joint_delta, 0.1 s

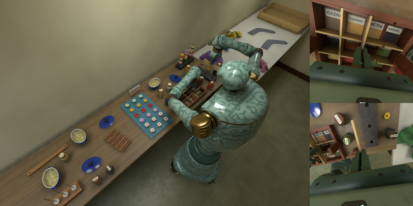R joints 91 77 -68 119 144 -132 -90, 388 -373 1073, 0 0 -100, 0 -100 0, 4. L joints 71 -10 -75 83 108 -132 -45, 385 -122 926, 1 0 -100, 1 -100 0, 4. Torso joints 327. Base. Camera -43 697 1958, 41 -41 -82, -68 -73 2

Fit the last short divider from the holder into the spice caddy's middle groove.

R500500500500500500499496 L497496500497495504500496 B500500500
